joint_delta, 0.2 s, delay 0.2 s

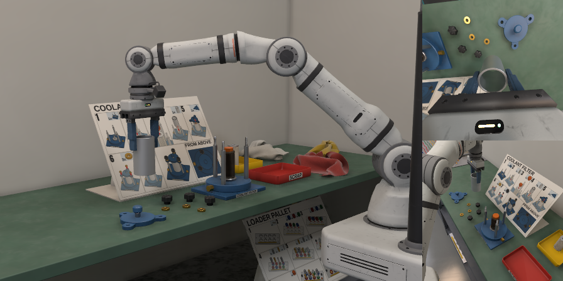R joints -44 42 55 0 84 44, 540 461 171, -1 0 -100, 0 100 0, 58. Torso joints 415. Camera -603 1277 401, 72 -67 -16, -68 -73 -1

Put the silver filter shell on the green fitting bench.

R494535568501395505491
